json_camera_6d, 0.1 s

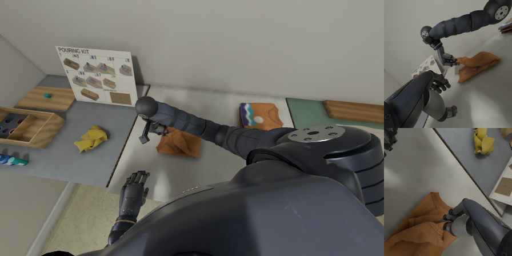R -122 22 625, 58 31 75, -81 14 57, 0, tips 16 41 126, 26 52 126, 5 50 126, -13 47 122, -28 49 109. L -185 222 520, 0 -4 100, 0 100 4, 47, tips 15 -16 124, 21 -77 125, 4 -78 125, -13 -78 122, -27 -80 110. Base. Head -25 60. Camera 639, 0 -50 -87
{"right": {"position": [-0.122, 0.022, 0.625], "rotation": [-0.072, 0.939, -0.337, -0.810, 0.142, 0.569], "gripper": 0.000, "thumb": [0.016, 0.041, 0.126], "index": [0.026, 0.052, 0.126], "middle": [0.005, 0.050, 0.126], "ring": [-0.013, 0.047, 0.122], "little": [-0.028, 0.049, 0.109]}, "left": {"position": [-0.185, 0.222, 0.520], "rotation": [1.000, -0.003, 0.000, 0.003, 0.999, 0.037], "gripper": 0.047, "thumb": [0.015, -0.016, 0.124], "index": [0.021, -0.077, 0.125], "middle": [0.004, -0.078, 0.125], "ring": [-0.013, -0.078, 0.122], "little": [-0.027, -0.080, 0.110]}, "base": [0.000, 0.000, 0.000], "head": [-0.437, 1.049]}

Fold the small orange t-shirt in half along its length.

{"right": {"position": [-0.121, 0.018, 0.627], "rotation": [-0.072, 0.936, -0.345, -0.810, 0.147, 0.568], "gripper": 0.000, "thumb": [0.017, 0.066, 0.115], "index": [0.020, 0.037, 0.120], "middle": [0.005, 0.043, 0.122], "ring": [-0.013, 0.047, 0.122], "little": [-0.028, 0.049, 0.109]}, "left": {"position": [-0.185, 0.222, 0.520], "rotation": [1.000, -0.003, 0.000, 0.003, 0.999, 0.037], "gripper": 0.046, "thumb": [0.015, -0.016, 0.124], "index": [0.021, -0.077, 0.125], "middle": [0.004, -0.078, 0.125], "ring": [-0.013, -0.077, 0.122], "little": [-0.027, -0.080, 0.110]}, "base": [0.000, 0.000, 0.001], "head": [-0.436, 1.049]}
